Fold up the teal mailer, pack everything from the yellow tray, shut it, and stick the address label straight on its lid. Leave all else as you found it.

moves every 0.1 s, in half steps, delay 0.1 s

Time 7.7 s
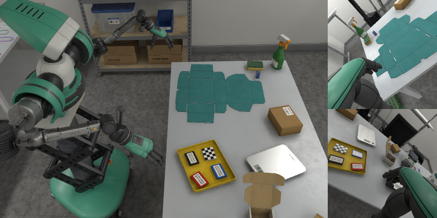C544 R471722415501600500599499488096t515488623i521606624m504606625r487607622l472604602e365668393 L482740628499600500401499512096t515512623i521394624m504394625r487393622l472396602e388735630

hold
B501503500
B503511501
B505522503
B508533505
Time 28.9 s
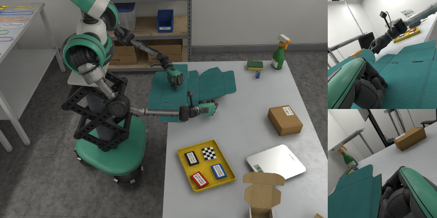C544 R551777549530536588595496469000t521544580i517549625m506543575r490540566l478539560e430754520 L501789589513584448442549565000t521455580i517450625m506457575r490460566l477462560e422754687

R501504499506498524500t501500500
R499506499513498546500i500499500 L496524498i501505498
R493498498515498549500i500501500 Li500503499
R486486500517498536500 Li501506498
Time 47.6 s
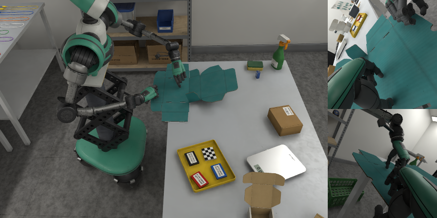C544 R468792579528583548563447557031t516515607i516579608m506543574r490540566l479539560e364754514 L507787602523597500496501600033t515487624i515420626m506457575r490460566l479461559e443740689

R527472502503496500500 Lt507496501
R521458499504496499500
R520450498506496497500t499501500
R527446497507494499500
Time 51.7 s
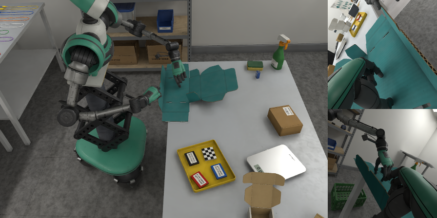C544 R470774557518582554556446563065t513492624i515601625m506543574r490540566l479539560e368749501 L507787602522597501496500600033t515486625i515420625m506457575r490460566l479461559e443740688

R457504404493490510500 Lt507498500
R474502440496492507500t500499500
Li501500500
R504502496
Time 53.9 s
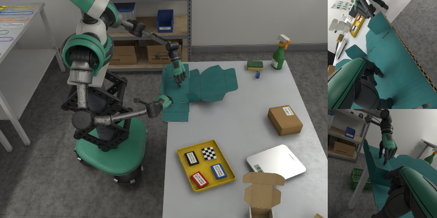C544 R481780546497592540549467581071t515488623i515604624m506543574r490540566l479539560e391747491 L507787602523597500496501600033t515487624i515420625m506457575r490460566l479461559e443740689

R487494559491488505500i501504499
R471502554493490504500
R462512547493490504500i501503499
R465514533494492503500
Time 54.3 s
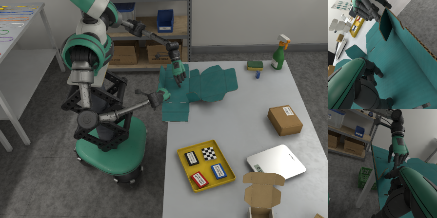C544 R477780557490594534543474586072t515488623i515607623m506543574r490540566l479539560e397747492 L507787603523597500496501600033t515486624i515420625m506457575r490460566l479461559e443740689

R482510516
Ri501501499
hold
hold
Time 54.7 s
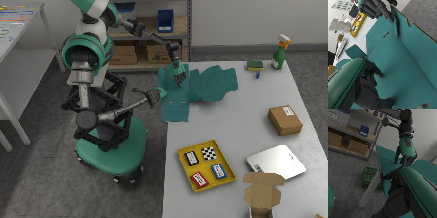C544 R473781560489594531541476588071t515488623i515605624m506543574r490540566l479539560e395747492 L507787603523597500496501600033t515486624i515420625m506457575r490460566l479461559e443740689

hold
R515490489501502501500
R535470470504506499500i501504498
R545448452504508496500
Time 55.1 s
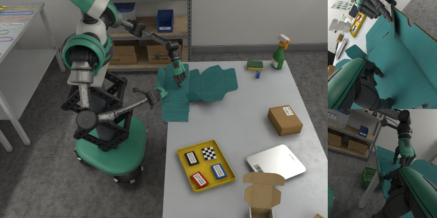C544 R474779559489594532542475587070t515488623i516604624m506543574r490540566l479539560e395747491 L507787603523597500496501600033t515486624i515420625m506457575r490460566l479461559e443740689

R541434445504508493500i500504499
R534426446496502487500i499503499
R530422450485494478500i499502499
R525436463484490480500i499499500
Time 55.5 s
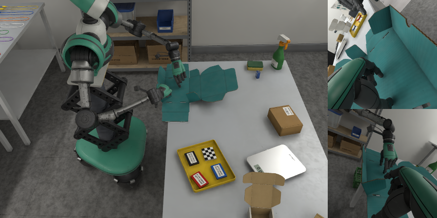C544 R482765548498595532543472586072t515488623i516606623m506543574r490540566l479539560e397743488 L507787603523597500496501600033t515486624i515420625m506457575r490460566l479461559e443740689

R515468481490494490500
hold
hold
R506502500500500500500
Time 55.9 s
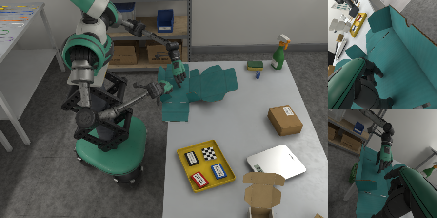C544 R484759544504596526538474589071t515488623i515605624m506543574r490540566l479539560e400739485 L507787603523597500496501600033t515486624i515420625m506457575r490460566l479461559e443740689

Li500499501
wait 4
Li501498500
hold
R515510519494496497500t500504501i500489502
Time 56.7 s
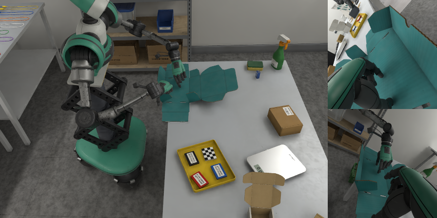C544 R484759544504596526538474589071t515488623i515605624m506543574r490540566l479539560e400739485 L507787603523597500497501600033t515487624i515420626m506457575r490460566l479461559e443740689

R536524556483488491500t500510502
R555536588475482485500t500511501i500491501
R563542600472480482500t500511500i500495500 Li501498500
R560544597474480481500t500503500i500496500 L497524508497500506500t508503501i501493499
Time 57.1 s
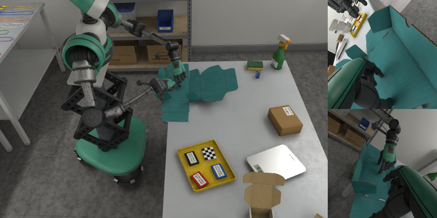C544 R490763553508598517530481594057t515496625i515595625m506543574r490540566l479539560e409742488 L507787603523597500496501600033t515486624i515420626m506457575r490460566l479461559e443740689

R555548591475482482500t500503500 L494488517497500508500t508510501i501486499
R544554574478484485500t500504500i500494500m500500499 L491448525491498514500t509520500i501479499
R528562550485490490500t500501500i500499500m501500500 L489412535480492516500t504525498i500483500
R510566526493494493500t500502500i500497500 L481402547468488522500t495519497i499488498
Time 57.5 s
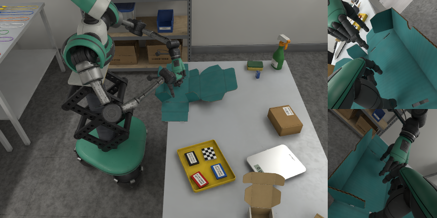C544 R501773571518598502516496599049t515502625i515590625m506543574r490540566l479539560e425746500 L506783605518598499496502600049t522495625i516406625m506457575r490460566l479461559e442738691

R501566510t500499500i500503500 L475408559457484527500t493510498i499496499
R499558501i500502500 L472422570451480529500t494503499
R500550500m499500500 L465446579452478525500
R500536500 L453474588460478518500
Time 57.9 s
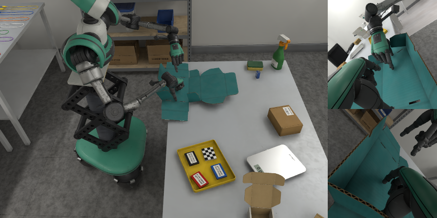C544 R503785574520598499513498599049t515503625i515590625m507543574r490540566l479539560e424749504 L501765616503596473482527595072t516513623i515396624m506457575r490460566l479461559e433733703

L442502596468480513500
R500530494501500501500t500503500 L443518589478482509500e402430565
Rt501504500 L454524571486484505500
L461522558489486505500
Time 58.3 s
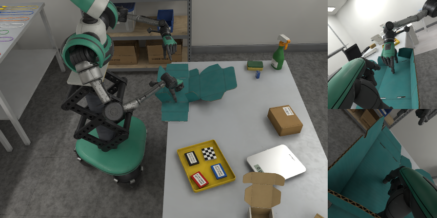C544 R503786575522598498514499599052t514500624i514590625m506543574r490540566l479539560e424749504 L490762634500588452466545582072t515512623i515394624m506457575r490460566l479461559e412724717

Rt502505501 L466520551490490504500
Rt502505501i502500500 L479514536494494503500
hold
Rt502506501
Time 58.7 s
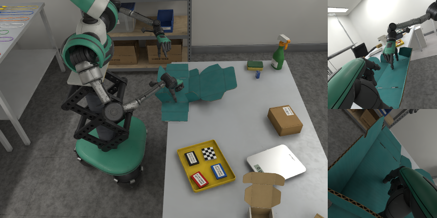C544 R503786575522598498514499599051t514501624i514591625m506543574r490540566l479539560e424749504 L482765644503584446459550576072t515512623i515394624m506457575r490460566l479461559e402714722

Ri502499501 L504502499
Rt502507501
hold
Le493516496
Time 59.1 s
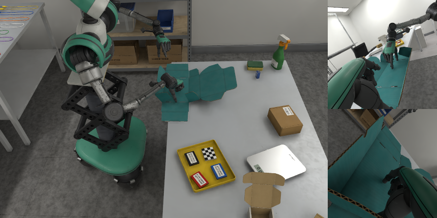C544 R503786574522598498514499599051t515501624i515591625m506543574r490540566l479539560e424749504 L482765645503584446458550576072t515512623i515394624m506457575r490460566l479461559e402714722

Rt502507501 Le482542487
Rt502508501i501498500 Le475562477
Le476568471
Le476570465
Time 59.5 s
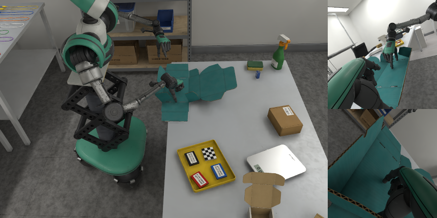C544 R503786574522598498514499599051t515501624i515592625m506543574r490540566l479539560e424749504 L482765645503584446459550576072t515512623i515394624m506457575r490460566l479461559e399721720

Rt502509502i501498501 Le479572460
Le482570454
Rt502510501i501497501 Le488568449
Rt501506500i500496500 Le493548460
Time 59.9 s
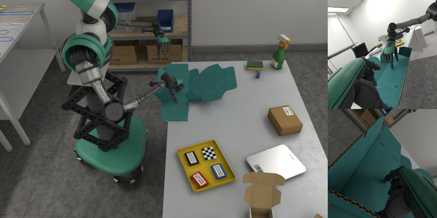C544 R503786574522598498514499599051t515501625i515591626m506543574r490540566l479539560e424749504 L482765645503584446458550576072t515512623i515394624m506457575r490460566l479461559e394736712

Rt501510500i501490500m500500498r500500499l500500499
Rt501518500i501481500m500500497r500500497l501500497
Rt502521500i502480500
Rt501516501i501485501m501500497r500500497
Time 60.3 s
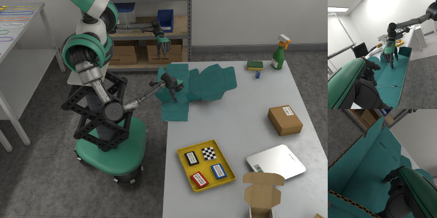C544 R503786575522598498514499599050t514501624i514589625m506543572r490540564l479539558e424749504 L482765645503584446458550576072t515512623i515394624m506457575r490460566l479461559e393742707

Rt501512500i501492500m501500497r500500497l501500497 L501504499
Rt501508501i501496499m500500497 L469526502501498501500
Rt501506501i501498499m500500497r500500497 L433552505503496503500
Rt501505501i501499499m500500497r500501498l500501498 L419568507503494503500
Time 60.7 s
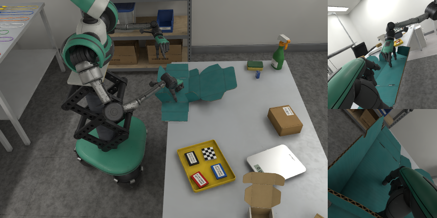C544 R503786575522598498514499599047t514502624i514585625m506543568r490540561l479539555e424749504 L478769645503584447457549576072t515512623i515394624m506457575r490460566l479461559e391742706

Rt501504500i501500499m500501499l500501499 L429570506503496503500
Ri501502501m500500501r500501501l500501501 L462568503503498503500
Rt502503500i502503501m500500503r500500502l500500502 L496564498503498503500
Rt502502501m500500503r500500503l500499502 L534546495503500503500
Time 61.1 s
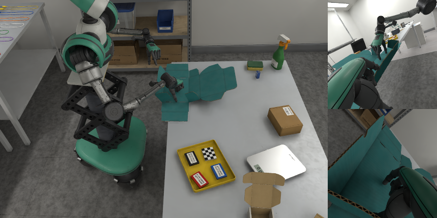C544 R503786575522598497514499599047t513503624i514586624m506544567r490541560l479540554e424749504 L465782647503585448454547575072t515512623i515394624m506457575r490460566l479461559e375742701

Ri501503501m500500503l500499502 L557526493504502504500
Rr500500502l500499502 L573500490510506505500
Rm500500502r500500502 L576484484511508506500
L570476473514510506500
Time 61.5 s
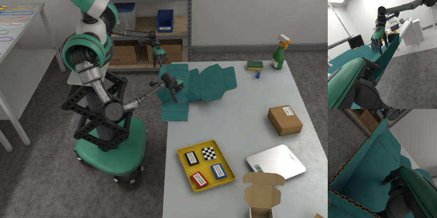C544 R503786575522598498514499599047t514503624i514586625m506544571r490541563l478539557e424749504 L476786645499587452455543578071t515512623i515395624m506457575r490460566l479461559e386745702

Rt501501500l501500501 L559476458515510508500
Rm500500501 L539480445515512508500i500497499
Ri501504500r500500501 L516484438514514506500
L491490437511514506500i501496498
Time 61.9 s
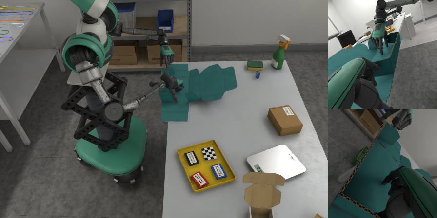C544 R503786575522598498514498599047t514503624i514586625m506544572r490541564l479539558e424749504 L485782636491592461460533586071t515512623i515397624m506457575r490460566l479461559e404745703

L471496442510512505500
L456508450508510503500
L450516459506510503500i501495498
L465516475503508503500i501494498
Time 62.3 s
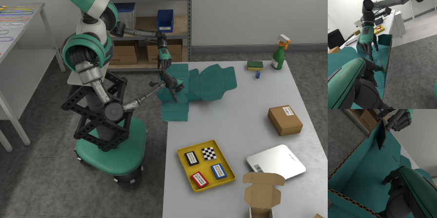C544 R503786574522598498514498599047t514503624i514586625m506544572r490541565l479539558e424749504 L478782626486594469467525591070t515512623i515397625m506457575r490460566l479461559e408746702

Li501493497
hold
L503502500
hold
L504500502
L519482515499496499500
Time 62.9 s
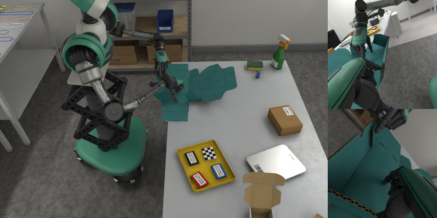C544 R503786574522598498514498599047t514503624i514586625m506544572r490541565l479539558e424749504 L475783624484594469469525592072t515512623i515394623m506457575r490460566l479461559e406746702

L534460531496492498500
L533442544493488498500i500497499
L521434549494486500500i500499499
L521434549498482504500i499500500
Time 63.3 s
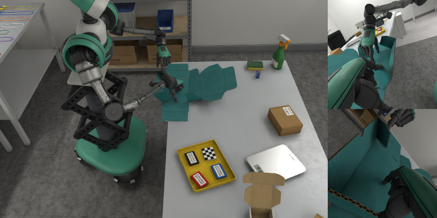C544 R503786574522598498514498599047t514503624i514586625m506544572r490541565l479539558e424749504 L479776629487593466465528590072t515512623i516394624m506457575r490460566l479461559e406744705

L534438545503478509500
L558448539508472514500
L572458534512470519500
L557474520509478516500
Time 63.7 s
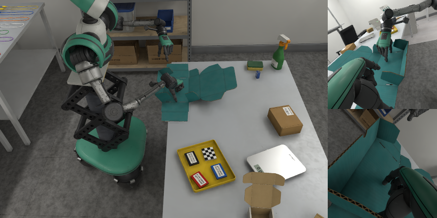C544 R503786574522597498514499599047t514503624i514586625m506544572r490541565l479539558e424749504 L485763638488593466450524583072t515512623i515394623m506457575r490460566l479461559e408738709

L527490508
hold
hold
hold
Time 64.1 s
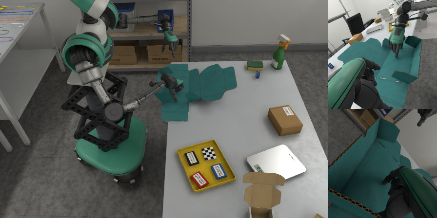C544 R503786574522598498514499599047t514503624i514586625m506544572r490541565l479539558e424749504 L492759641484593468441517579072t515512623i515394623m506457575r490460566l479461559e413736710

hold
L507504499
L509506497
hold
hold
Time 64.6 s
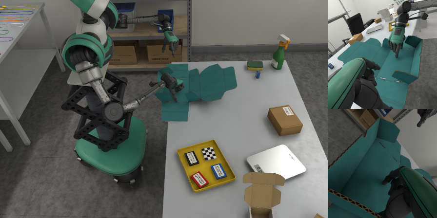C544 R503786574522598498514499599047t514503624i514586625m506544572r490541565l479539558e424749504 L492760641485593468441517579072t515512623i515394623m506457575r490460566l479461559e414736710

hold
L545514510493488512500
L587526520484476524500
L610534523479470530500
L610534523479470530500
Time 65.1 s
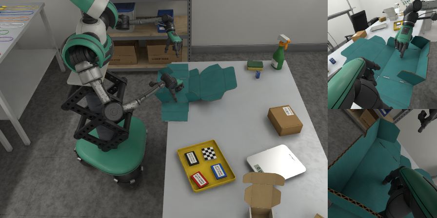C544 R503786574522597498514499599047t513503624i514586625m506544572r490541565l479539558e424749504 L500762643480590462434517573072t515512623i515394623m506457575r490460566l479461559e419738706

L608532522479470530500
L608532522479470530500
L606538516481472526500
L599544509484474524500
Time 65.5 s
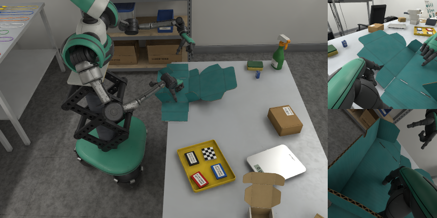C544 R503786574522598498514498599047t514503624i514586625m506544572r490541565l479539558e424749504 L521768647471577444418510556072t515512623i515394623m506457575r490460566l479461559e434740696

L585556494490482515500
L571564480495490510500
L552562462
L536550453
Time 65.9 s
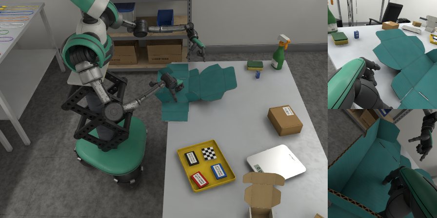C544 R503786574522598498514499599047t514503624i514586625m506544572r490541565l479539558e424749504 L537778645469568433411504545072t515512623i515394623m506457575r490460566l479461559e450736683

L519530450501498499500
L507508452
L496488460
L488468470
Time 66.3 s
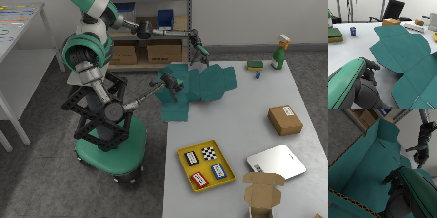C544 R503786574522598498514499599047t514503624i514586625m506544572r490541565l479539558e424749504 L541784636470568433410503544072t515512623i515394623m506457575r490460566l479461559e455736675

L479456481
L472452485i503500500e466516540
L466450488
L469458490
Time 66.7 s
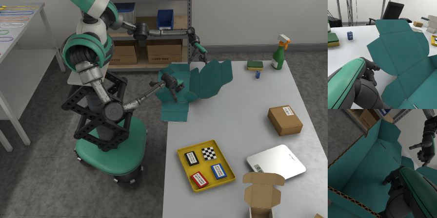C544 R503786574522597498515499599048t514502624i513586625m506544572r490541565l479539558e424749504 L537775632471569433410504543072t515512623i513395624m506457575r490460566l479461559e448740681

L493494504
L520536522i503498500
L525554542501504501500
L515550557507506502500i499500500
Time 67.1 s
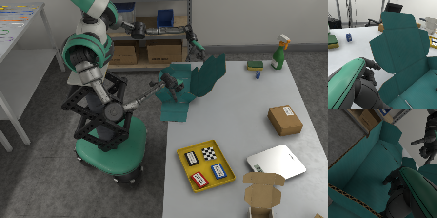C544 R503786574522597498515499599049t514502624i513587625m506544572r490541565l479539558e424749504 L535773633470568433410504544072t515512623i516394624m506457575r490460566l479461559e446741683

L498538559518516499500
L486530552530526500500
L479522536542536501500
L477516522548538502500
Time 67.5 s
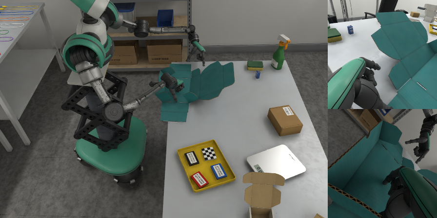C544 R503786574522597498515499599049t514502624i513587625m506544572r490541565l479539558e424749504 L534782644464575445415498553072t515512623i515394624m506457575r490460566l479461559e450736683

L487508512534528501500
L497506506
hold
hold
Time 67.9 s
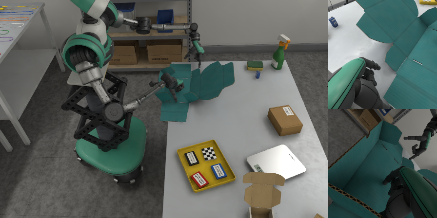C544 R503786574522597498515499599049t514502624i513587625m506544572r490541565l479539558e424749504 L530784649455585471427484566072t515512623i515394624m506457575r490460566l479461559e454732683

hold
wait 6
L499506473500504500500
L497508450501508499500
L488500446502510496500
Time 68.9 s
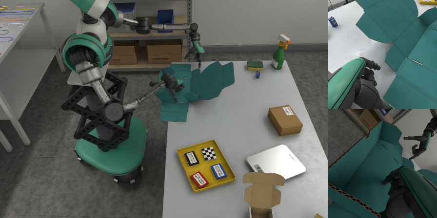C544 R503786574522597498515499599049t514501624i513587625m506544572r490541565l479539558e424749504 L530784647455585471427485567072t515512623i515394624m506457575r490460566l479461559e454732682

L477488458502508490500
L461478470502508482500
L450472476502510473500
L446476471502512468500e432520559
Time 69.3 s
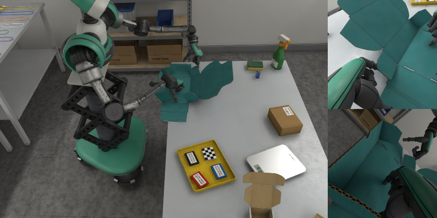C544 R503786574522598498515499599049t514501624i513587625m506544572r490541565l479539558e424749504 L526782639460588475430489571072t515512623i514394623m506457575r490460566l479461559e448737685

L449484460501512466500
L466492447502510468500i502501500
L488498437504508469500
L512508434504508472500i502500500
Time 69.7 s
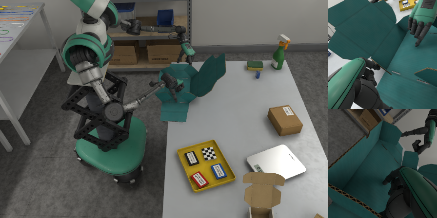C544 R503786574522597498515499599049t514501624i513587625m506544572r490541565l479539558e424749504 L516778632481596479435504575072t515512623i514395623m506457575r490460566l479461559e436740695

L530520436505506476500
L540534443505504479500
L540544452503504480500i501500500
L525534471502502487500i501502500
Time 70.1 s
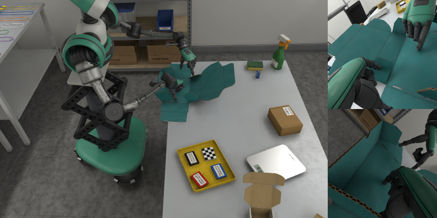C544 R503786574522597498515499599049t514501624i513587625m506544572r490541565l479539558e424749504 L521781619498598483439513578071t515512623i516396624m506457575r490460566l479461559e438744689

Li500503501
L504504499i500503501
Li499505501
Li499506501
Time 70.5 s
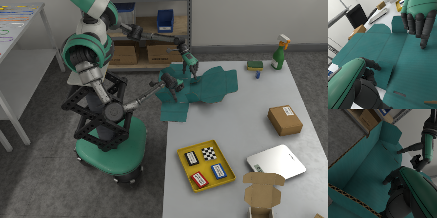C544 R503786574522597498515499599049t514501624i513587625m506544572r490541565l479539558e424749504 L524785616504599483441516579070t515512623i517398624m506457575r490460566l479461559e438745686

L503498503i499505501
L504472519500500508500i499504501
L506442538497498517500i500504501
L515424549497498520500
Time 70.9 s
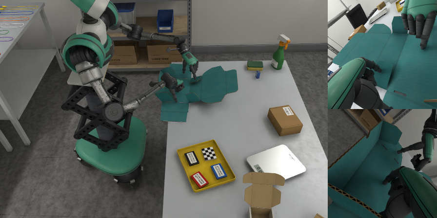C544 R503786574522597498515499599049t514502624i513587625m506544572r490541565l479539558e424749504 L524783617502599483440515579067t515512623i516404625m506457575r490460566l479461559e439745687

L521428549499502517500t500492502i500504501
L513434546503512509500t500486502i500507500
L491442544506522497500t499483501i499509499
L462450538509532486500t500488500
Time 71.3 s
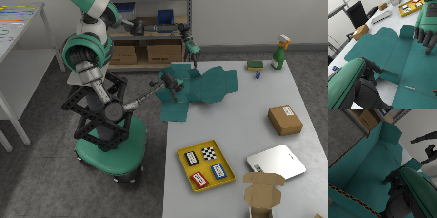C544 R503786574522597498515499599049t514501624i513587625m506544572r490541565l479539558e424749504 L526768627492598482441509580058t515506624i516409627m506457575r490460566l479461559e444738690

L438456536512540478500t500490499i500508499
L422458534514544471500t500488500i500511500
L423460531512544472500t500488500i500512500
L450476520509530483500t500488500i500507500
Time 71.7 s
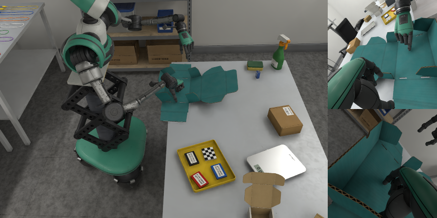C544 R503786574522597498515499599049t514501624i513587625m506544572r490541565l479539558e424749504 L515758635504600491465510593037t515490624i515420625m506457575r490460566l479461559e437734700

Lt500491500i500505500
Lt500498500i500506499m500500499r500500499
Lt501487497i502519495m500500497r500499498l500500498
Lt500498500i500501500m500499500r500499500l501500500
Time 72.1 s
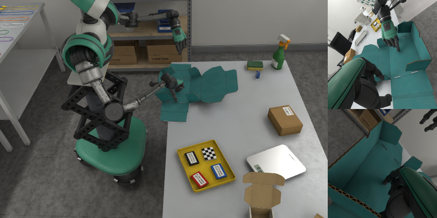C544 R503786574522597498515499599049t514501624i513587625m506544572r490541565l479539558e424749504 L509754638511599494478508597021t515479624i515429625m506457574r490460566l479461559e433732704

L513506488502504496500t500492499i500505499m500499500r499500500
L541520462505512487500t500504501i499491502m500500502r500500501l500500501
L564532437509518480500i499495501
L576538426511522476500t500504501
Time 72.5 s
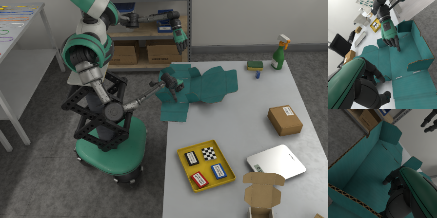C544 R503786574522597498515499599049t514501624i513587625m506544572r490541565l479539558e424749504 L512756635514599495482508598012t515473623i516436624m506456573r490460566l479461559e436733702

L573540429512522475500
L566542439509520478500
L553544451508514482500
L535548467505508487500
